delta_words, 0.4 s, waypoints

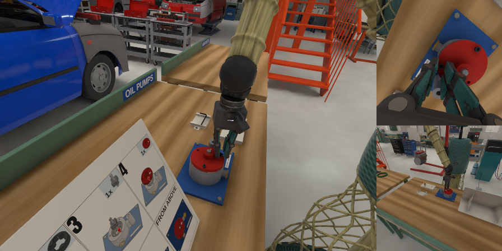R 132 383 470, 0 100 0, -100 0 2, 16. Base. Camera 477, 4 55 84, 100 -8 0

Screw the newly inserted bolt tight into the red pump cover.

R right 1 near 1 cw 5 close 10 B500500500
